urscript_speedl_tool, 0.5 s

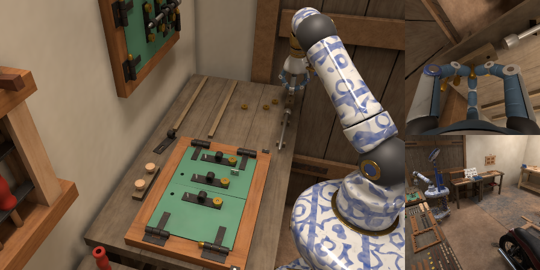R 328 700 1106, 0 100 0, -98 0 -21, 9, tips 0 -13 132, 11 6 132, -10 6 132. Base. Camera 1557, -1 64 77, 100 1 0

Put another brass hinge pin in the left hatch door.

speedl(in_tool([0.002, 0.004, -0.101, 0.00, 0.00, 0.00]), a=5)
rq_move(255)
set_thumb([0.000, -0.002, 0.000])
set_index([0.002, 0.002, 0.000])
set_middle([-0.002, 0.000, 0.000])
set_base([0.000, 0.000, 0.000])
